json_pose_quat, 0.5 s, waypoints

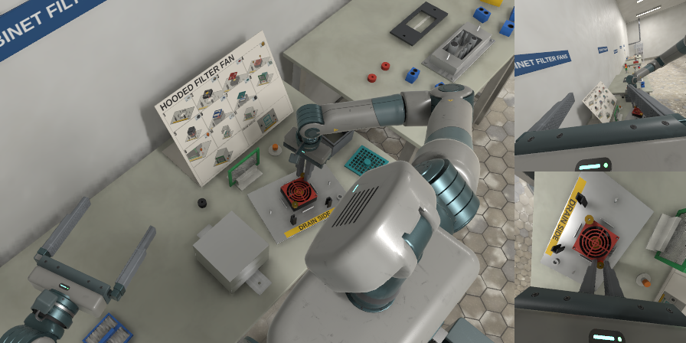R 444 -380 52, 0 -1 -100, 99 11 0, 16. L 478 153 478, 37 -93 -7, -93 -36 -9, 128. Camera 16 247 1273, 37 -37 -85, -72 -70 -1
{"right": {"position": [0.444, -0.380, 0.052], "rotation": [0.001, 0.667, 0.745, -0.004], "gripper": 0.016}, "left": {"position": [0.478, 0.153, 0.478], "rotation": [0.356, 0.585, -0.439, 0.581], "gripper": 0.128}}

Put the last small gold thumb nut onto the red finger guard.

{"right": {"position": [0.445, -0.380, 0.052], "rotation": [0.002, 0.981, 0.192, -0.001], "gripper": 0.012}, "left": {"rotation": [0.355, 0.586, -0.439, 0.582]}}
